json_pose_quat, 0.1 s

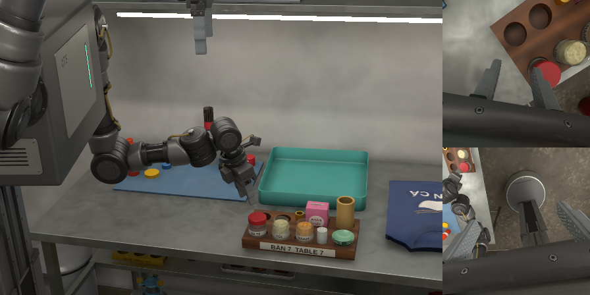R 385 33 656, 0 0 -100, 0 -100 0, 110. L 438 370 117, 23 15 -96, 54 -84 0, 43. Base. Camera 531 -1203 1004, -9 90 -42, 100 8 -5
{"right": {"position": [0.385, 0.033, 0.656], "rotation": [0.000, 1.000, 0.000, 0.000], "gripper": 0.110}, "left": {"position": [0.438, 0.370, 0.117], "rotation": [0.037, -0.950, -0.279, -0.134], "gripper": 0.043}, "base": [0.000, 0.000, 0.000]}

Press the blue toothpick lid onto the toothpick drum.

{"right": {"position": [0.385, 0.033, 0.657]}, "left": {"position": [0.408, 0.422, 0.115], "rotation": [0.044, -0.935, -0.330, -0.124]}}
